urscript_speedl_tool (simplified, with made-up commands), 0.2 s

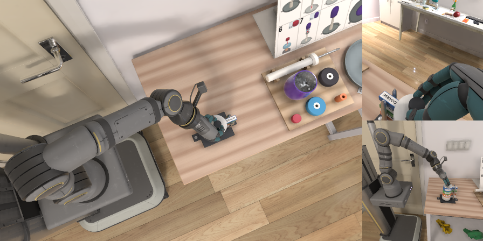R 108 864 131, 42 85 30, 51 5 -86, 16, tips 12 23 105, 18 52 106, 3 52 105. Base. Camera 1819, 0 99 16, 100 0 0

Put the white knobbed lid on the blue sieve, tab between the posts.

speedl(in_tool([0.002, 0.001, 0.006, 0.00, 0.00, 0.00]), a=5)
rq_move(250)
set_thumb([0.000, 0.000, 0.000])
set_index([0.000, 0.000, 0.000])
set_middle([0.000, 0.000, 0.000])
set_base([0.000, 0.000, 0.00])
